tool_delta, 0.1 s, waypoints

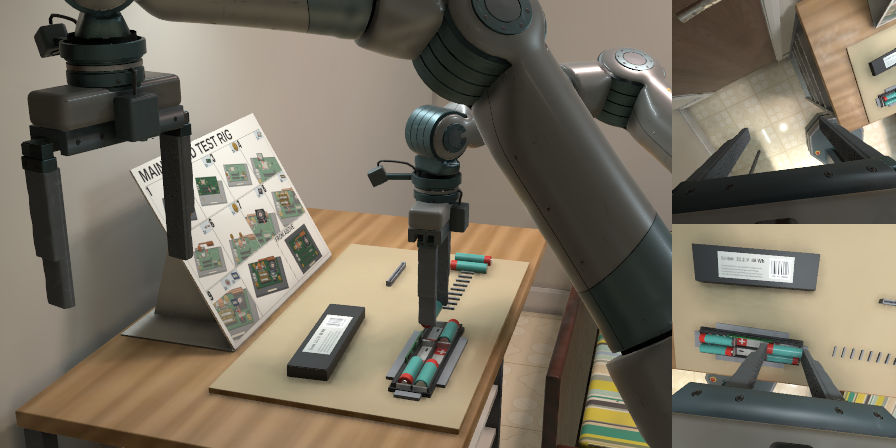R 136 538 1234, 0 100 -1, 34 1 94, 64. L -194 292 765, 0 100 0, 59 0 81, 128. Base. Camera 599, 0 32 95, 100 1 0

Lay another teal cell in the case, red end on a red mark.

R496500502499500500490 L500500500500500500500 B500500500
